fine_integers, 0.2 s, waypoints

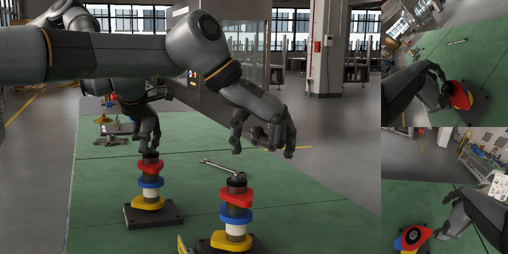R 599 -454 239, 13 23 -97, 77 -64 -4, 48, tips 17 2 123, 27 90 125, 6 43 75, -13 40 67. L 470 -128 165, 0 0 -100, -41 -91 0, 12, tips 17 -26 108, 26 -66 109, 6 -44 75, -13 -40 67. Base. Camera 274 -1059 415, 30 93 -20, 95 -31 0
59932,-45359,23878,-26949,-12574,-3227,4761,1675,246,12324,2749,8989,12511,560,4325,7468,-1311,4025,6663,46963,-12763,16472,30677,-6655,66,1196,1712,-2636,10808,2570,-6612,10909,560,-4352,7461,-1312,-4048,6681,0,0,0

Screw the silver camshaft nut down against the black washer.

59961,-45254,23892,-26951,-12580,-3216,4754,1688,254,12327,2799,9003,12512,560,4326,7480,-1313,4010,6706,46953,-12750,16351,30782,-6116,-26,1185,1726,-2657,10808,2515,-6631,10914,560,-4354,7472,-1309,-4048,6692,6,0,6
